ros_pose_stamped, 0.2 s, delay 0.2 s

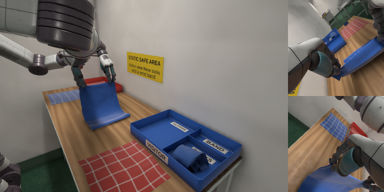R 510 -1 203, 14 -13 -98, 2 99 -13, 0, tips 23 45 153, 34 64 154, 7 61 153. L 689 -3 204, 14 -14 -98, 2 99 -14, 0, tips 21 -48 154, 31 -65 156, 7 -64 154. Base. Camera 282 -935 477, 55 75 -36, 81 -59 1
right_pose: {position: {x: 0.5099, y: -0.0013, z: 0.2025}, orientation: {x: 0.005, y: 0.995, z: -0.066, w: 0.068}}
right_gripper: {position: 0.0000}
right_thumb: {thumb_x: 0.0230, thumb_y: 0.0454, thumb_z: 0.1531}
right_index: {index_x: 0.0343, index_y: 0.0638, index_z: 0.1536}
right_middle: {middle_x: 0.0069, middle_y: 0.0606, middle_z: 0.1532}
left_pose: {position: {x: 0.6892, y: -0.0028, z: 0.2044}, orientation: {x: 0.006, y: 0.995, z: -0.071, w: 0.068}}
left_gripper: {position: 0.0000}
left_thumb: {thumb_x: 0.0206, thumb_y: -0.0481, thumb_z: 0.1544}
left_index: {index_x: 0.0306, index_y: -0.0648, index_z: 0.1555}
left_middle: {middle_x: 0.0067, middle_y: -0.0638, middle_z: 0.1543}
base: {forward: 0.0000, left: 0.0000, turn_left: 0.000}

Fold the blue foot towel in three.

right_pose: {position: {x: 0.5087, y: 0.0375, z: 0.1643}, orientation: {x: 0.004, y: 0.997, z: -0.060, w: 0.052}}
right_thumb: {thumb_x: 0.0249, thumb_y: 0.0761, thumb_z: 0.1404}
right_index: {index_x: 0.0287, index_y: 0.0473, index_z: 0.1453}
right_middle: {middle_x: 0.0068, middle_y: 0.0531, middle_z: 0.1492}
left_pose: {position: {x: 0.6892, y: 0.0350, z: 0.1648}, orientation: {x: 0.006, y: 0.997, z: -0.063, w: 0.054}}
left_gripper: {position: 0.0002}
left_thumb: {thumb_x: 0.0253, thumb_y: -0.0846, thumb_z: 0.1381}
left_index: {index_x: 0.0283, index_y: -0.0410, index_z: 0.1448}
left_middle: {middle_x: 0.0070, middle_y: -0.0537, middle_z: 0.1490}
base: {forward: 0.0000, left: 0.0001, turn_left: 0.000}
